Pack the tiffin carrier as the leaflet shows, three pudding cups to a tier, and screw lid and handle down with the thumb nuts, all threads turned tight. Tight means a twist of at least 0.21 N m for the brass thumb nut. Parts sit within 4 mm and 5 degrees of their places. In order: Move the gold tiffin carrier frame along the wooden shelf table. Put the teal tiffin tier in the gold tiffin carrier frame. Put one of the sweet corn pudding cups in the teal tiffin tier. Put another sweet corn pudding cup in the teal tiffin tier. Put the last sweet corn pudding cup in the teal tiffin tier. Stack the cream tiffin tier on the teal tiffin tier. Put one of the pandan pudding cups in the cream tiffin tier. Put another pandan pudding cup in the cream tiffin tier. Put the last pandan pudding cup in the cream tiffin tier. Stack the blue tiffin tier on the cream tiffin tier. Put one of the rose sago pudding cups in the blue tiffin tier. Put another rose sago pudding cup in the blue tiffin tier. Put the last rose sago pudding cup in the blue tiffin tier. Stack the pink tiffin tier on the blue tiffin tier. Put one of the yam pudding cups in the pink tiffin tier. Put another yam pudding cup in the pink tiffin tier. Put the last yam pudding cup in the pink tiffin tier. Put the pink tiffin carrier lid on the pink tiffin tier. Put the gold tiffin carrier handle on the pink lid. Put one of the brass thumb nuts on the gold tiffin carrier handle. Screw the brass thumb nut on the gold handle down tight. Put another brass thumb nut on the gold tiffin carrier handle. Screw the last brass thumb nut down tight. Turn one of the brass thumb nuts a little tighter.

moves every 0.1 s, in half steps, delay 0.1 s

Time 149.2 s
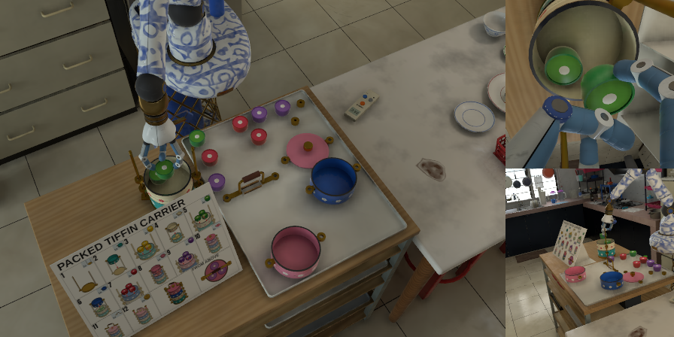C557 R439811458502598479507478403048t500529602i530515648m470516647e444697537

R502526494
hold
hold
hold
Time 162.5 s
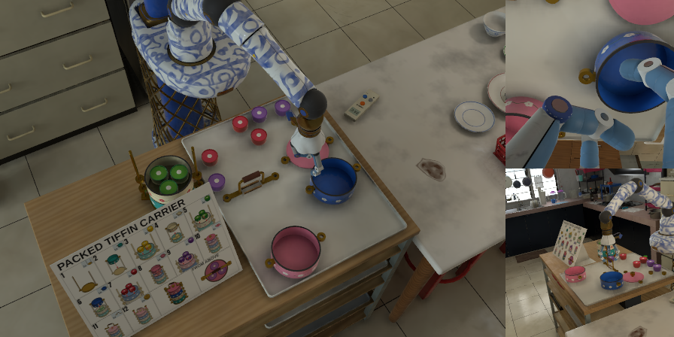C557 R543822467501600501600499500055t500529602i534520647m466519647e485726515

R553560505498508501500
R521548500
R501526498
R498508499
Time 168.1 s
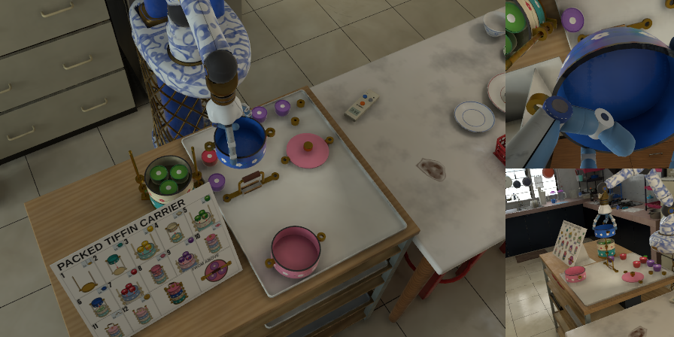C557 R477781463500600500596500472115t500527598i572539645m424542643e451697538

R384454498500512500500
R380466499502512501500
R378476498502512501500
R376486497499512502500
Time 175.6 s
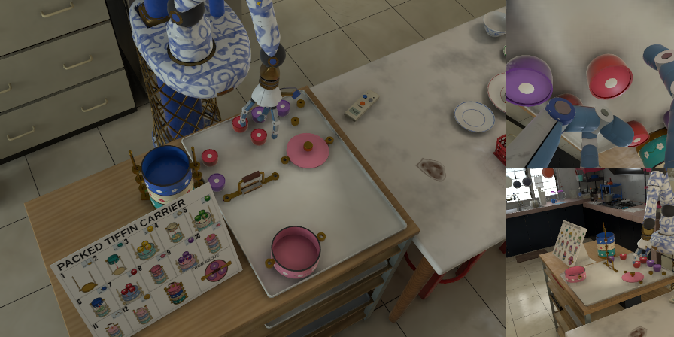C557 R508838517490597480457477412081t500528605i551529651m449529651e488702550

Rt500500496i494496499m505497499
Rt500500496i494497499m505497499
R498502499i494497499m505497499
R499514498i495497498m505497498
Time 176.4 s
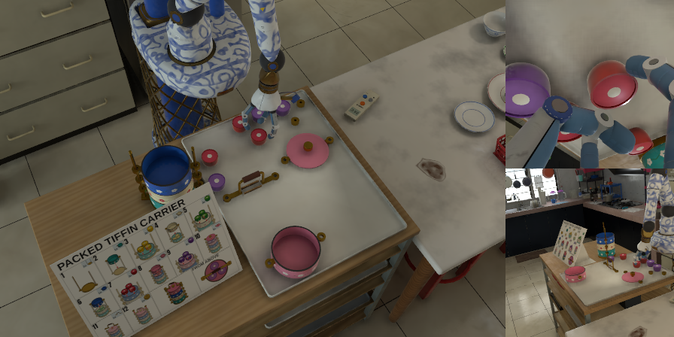C557 R507844516490597480457477412061t500528600i538522648m462522648e494706548

Rt500500502
hold
R500500500
Ri492495500m508495500
hold
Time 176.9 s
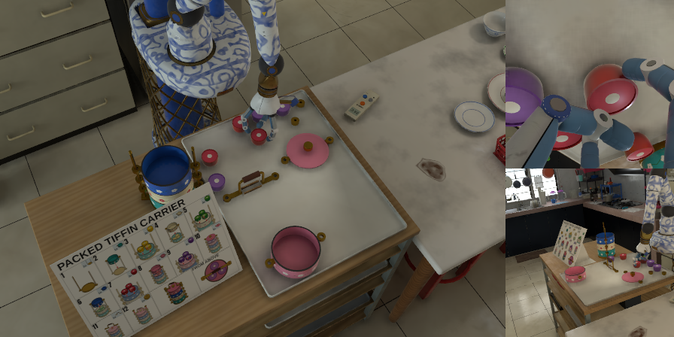C557 R507845515490597480457477412058t500528602i535521647m464521647e494707548

hold
Ri492496499m507496499
Ri489495499m511495498
Ri487495498m514494497
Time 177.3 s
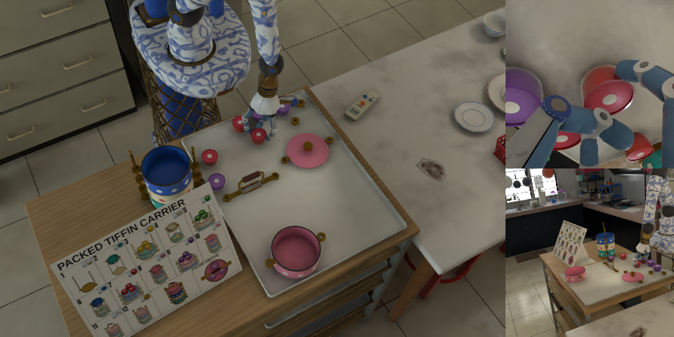C557 R507845515490597480457477412050t500528602i531516647m468517647e494707548

Ri485496497m516495496
Ri483496495m518496495
Ri482498495m519499495
hold
hold
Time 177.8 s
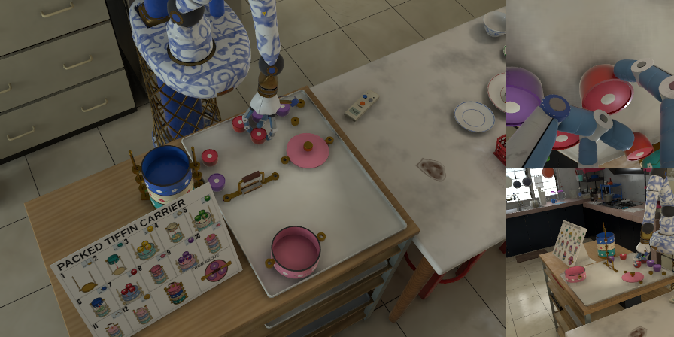C557 R507845515490597480457477413048t500528602i531516647m469515647e494707548

R498478499
R495454496500502500500e445468497
R477432485500514500500e421458498
R459418469502526501500e411454505
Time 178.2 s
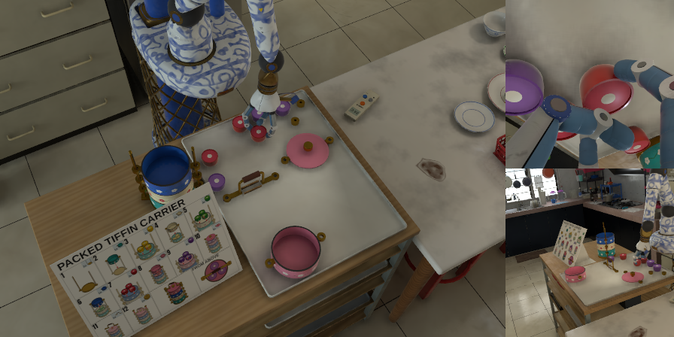C557 R506838514490597480456477413048t500528602i531516647m469515647e484701548

R441420454502540501500
R425430443502550501500
R420438439502554501500
R418440437500554500500
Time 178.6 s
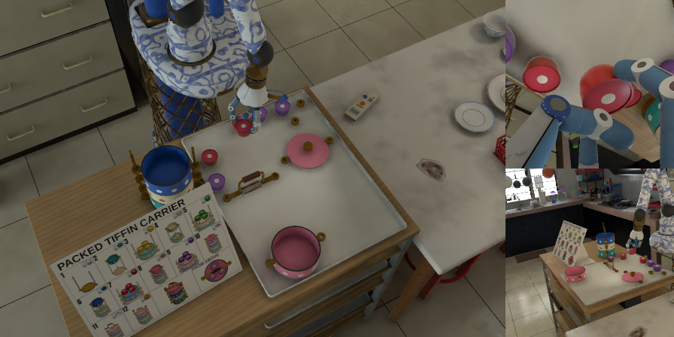C557 R492822504484598485431478431048t500528602i531516647m469515647e468694550

R418442437500556500500
R416444436499556502500
R415446434499556502500
R416448432499558502500
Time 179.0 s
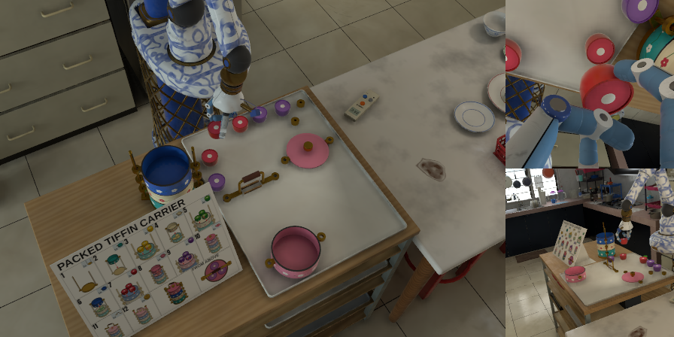C557 R474809490480598492409479466048t500528602i531516647m469515647e461693550

R416452430499556502500
R417458428499554502500
R416466424499554502500
R416476422499554502500
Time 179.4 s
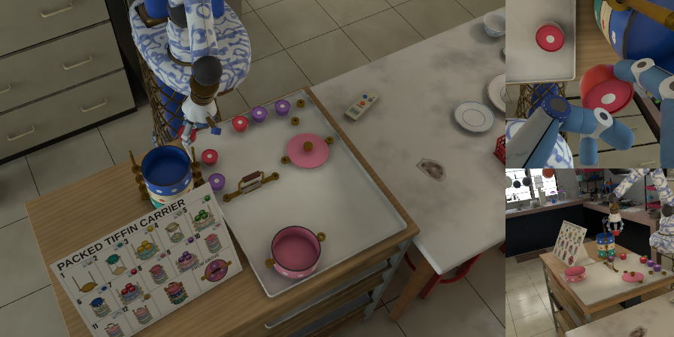C557 R455799475479598502403479507048t500528602i531516647m469515647e460696541

R418494424499550502500
R428510433499544502500
R456528458499526502500
R484536483498510501500
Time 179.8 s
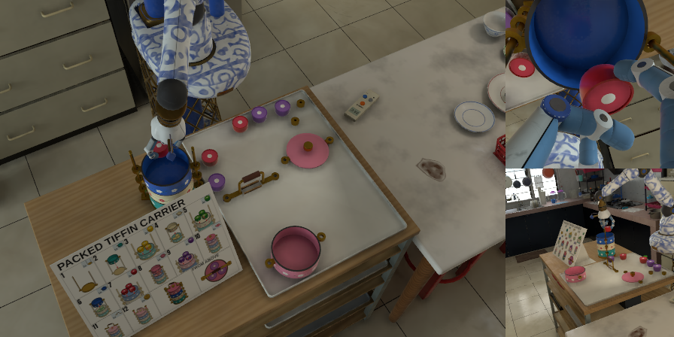C557 R438799460480597510411478541048t500528602i531516647m469515647e458704526

R499524498
hold
hold
hold
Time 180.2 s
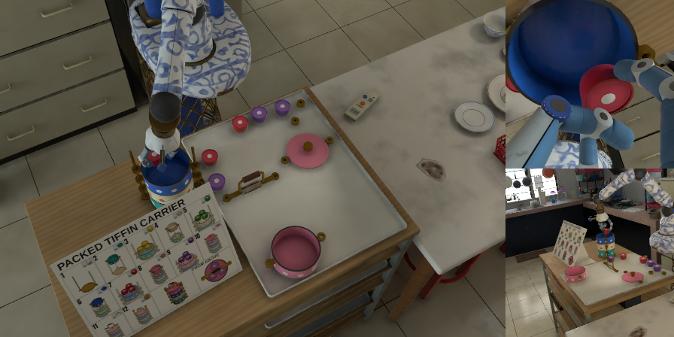C557 R438804459480597510412478543048t500528602i531516647m469515647e459705525

R500516500
R498532499
R496542501e494512484
R498542501
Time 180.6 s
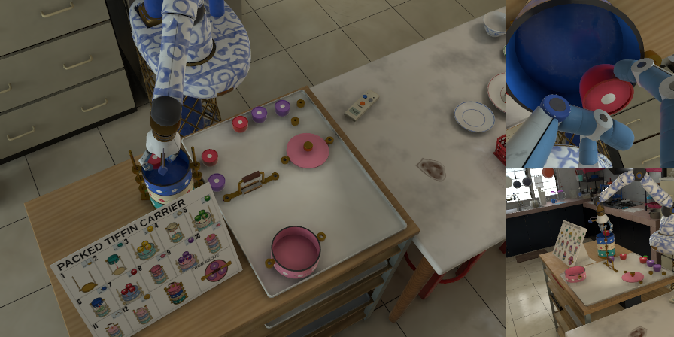C557 R437810459480597510412478542048t500528602i531516647m469515647e458707523

R498536501
R500524500
R500512500
hold
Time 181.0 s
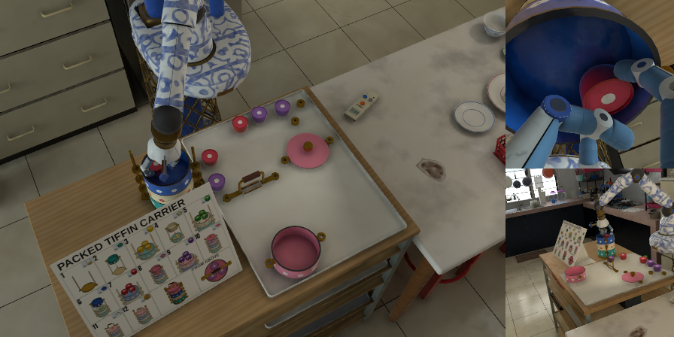C557 R437816459480597510412478542048t500528602i531516647m469515647e458709520

hold
hold
Ri505503500m495503500
Ri508505500m492505500
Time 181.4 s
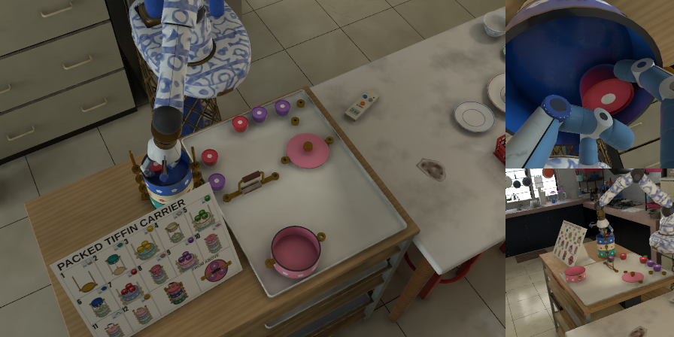C557 R437816459480597510412478542049t500528602i531516648m469516647e458709520

Ri510506500m489506500
Ri510505500m492504500
Ri508504500m495502500
Ri506502500m497501500
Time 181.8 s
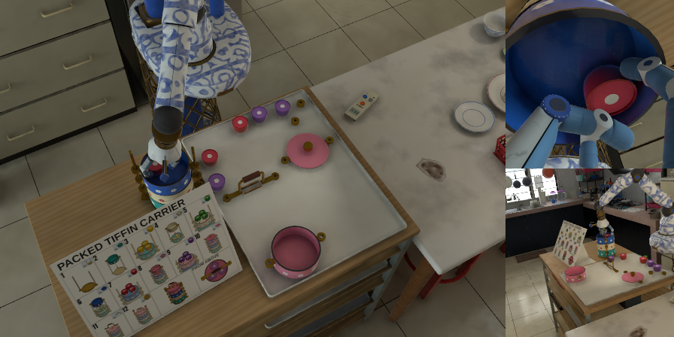C557 R437816459480597510412478542057t500528602i536519647m464519647e458709520

Ri504500500m499499500
Ri502498501m501498501
Ri501497501m502497501
hold
Ri496500499m501500499
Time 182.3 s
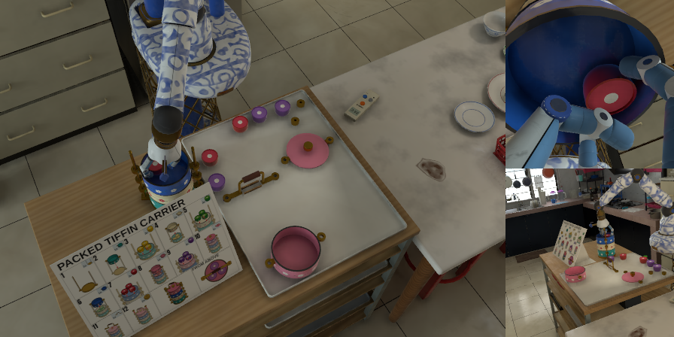C557 R437816459480597510412478542054t500528602i536516648m466516648e458709520

Ri495502499
R502496501i494503498
R504476499i499502499m500502500
R510454503500496500500i502501500
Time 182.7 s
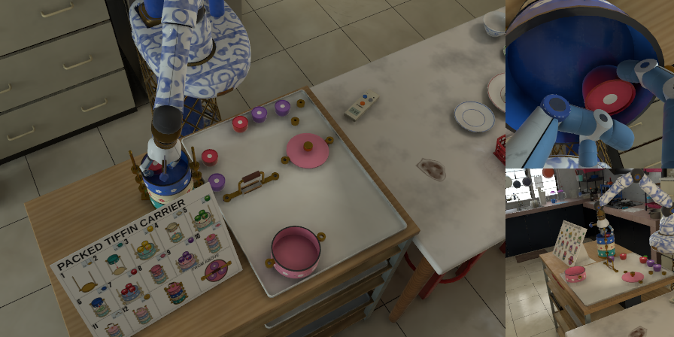C557 R437814459480597510412478542052t500528602i531519647m466517647e458708521

R527444531500480500500
R544448565502460501500m500501500
R565470583502446501500m500501500
R581496588500438500500
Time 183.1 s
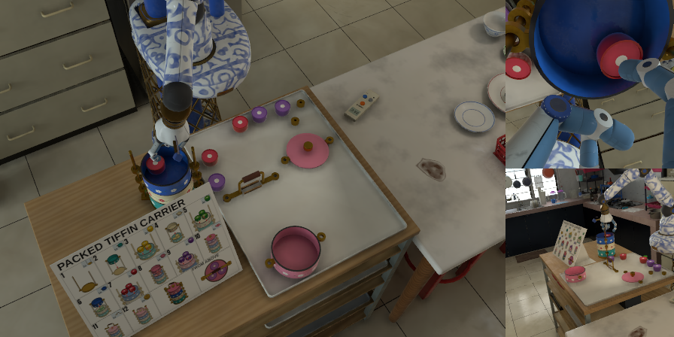C557 R447804470478597504404478518054t500528602i533519647m466518647e459698537

R582526582502436501500
R580550575502436501500m499501499
R572574562502440501500
R562592553501446498500
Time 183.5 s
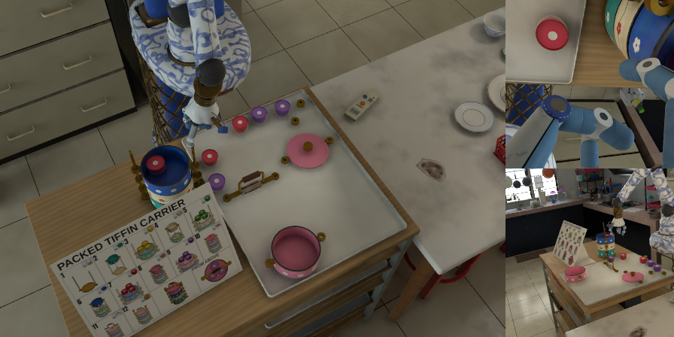C557 R464814486478597493407477471054t500528602i533519647m466519646e462695546

R550600544501452498500
R540598534501460498500
R523580521501476498500
R508556509
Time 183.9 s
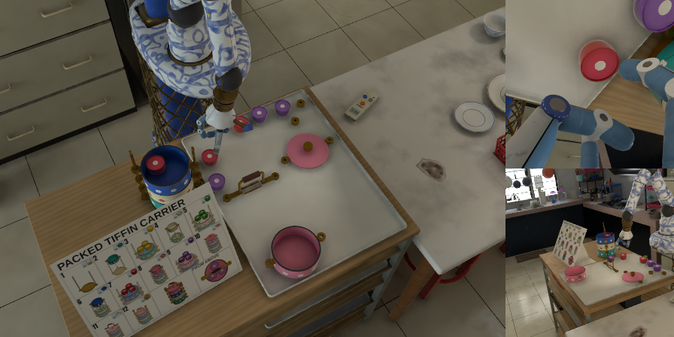C557 R473834494481597488419477446055t500528602i533519647m466520646e472701538

R501530502
hold
hold
hold
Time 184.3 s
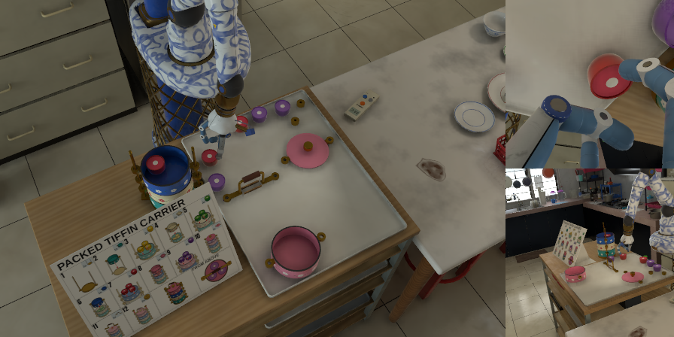C557 R473838494482598488419478445055t500528602i533519647m466520646e475703535

R499514498
R497530497
R492532493
R488526490
